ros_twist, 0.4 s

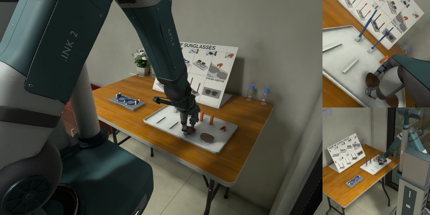R 41 509 24, -1 0 -100, 0 100 0, 22, tips 15 21 125, 15 74 125, 6 43 74. Base. Camera 321 -11 433, -55 69 -48, 79 61 -2

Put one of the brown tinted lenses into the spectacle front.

twist: {linear: {x: 0.000, y: 0.000, z: 0.000}, angular: {x: 0.00, y: 0.00, z: 0.00}}
gripper: {position: 0.005}
thumb: {thumb_x: 0.003, thumb_y: 0.026, thumb_z: -0.004}
index: {index_x: 0.003, index_y: -0.028, index_z: -0.004}
middle: {middle_x: 0.000, middle_y: -0.002, middle_z: -0.012}
cmd_vel: {linear: {x: 0.000, y: 0.000}, angular: {z: 0.000}}
